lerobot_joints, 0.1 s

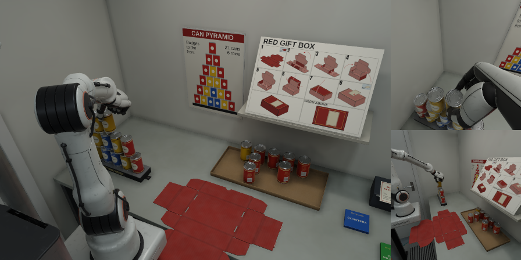R joints -33 -9 127 -2 18 37, 502 349 320, 0 51 -86, 100 -1 0, 28, tips 20 34 176, 20 101 177, 9 64 89, -14 61 79, -31 59 72. Torso joints 525. Base. Camera -332 -517 1011, 72 38 -58, 42 -90 -6
{"j1.pos": -32.9, "j2.pos": -8.8, "j3.pos": 126.5, "j4.pos": -1.7, "j5.pos": 18.2, "j6.pos": 37.1, "grip.pos": 20, "thumb_x.pos": 20.0, "thumb_y.pos": 34.1, "thumb_z.pos": 176.0, "index_x.pos": 20.2, "index_y.pos": 101.5, "index_z.pos": 177.4, "middle_x.pos": 9.2, "middle_y.pos": 64.4, "middle_z.pos": 89.1, "ring_x.pos": -14.2, "ring_y.pos": 60.6, "ring_z.pos": 79.3, "little_x.pos": -31.2, "little_y.pos": 59.4, "little_z.pos": 72.0, "t1.pos": 524.6, "forward.pos": 0.0, "left.pos": 0.0, "turn_left.pos": 0.0}

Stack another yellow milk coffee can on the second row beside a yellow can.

{"j1.pos": -32.6, "j2.pos": -9.0, "j3.pos": 126.5, "j4.pos": -1.0, "j5.pos": 18.4, "j6.pos": 36.2, "grip.pos": 9, "thumb_x.pos": 22.5, "thumb_y.pos": 64.9, "thumb_z.pos": 167.1, "index_x.pos": 25.1, "index_y.pos": 70.5, "index_z.pos": 168.6, "middle_x.pos": 9.2, "middle_y.pos": 63.9, "middle_z.pos": 89.4, "ring_x.pos": -14.4, "ring_y.pos": 60.9, "ring_z.pos": 78.8, "little_x.pos": -30.4, "little_y.pos": 59.1, "little_z.pos": 72.5, "t1.pos": 524.7, "forward.pos": 0.1, "left.pos": 0.0, "turn_left.pos": 0.0}
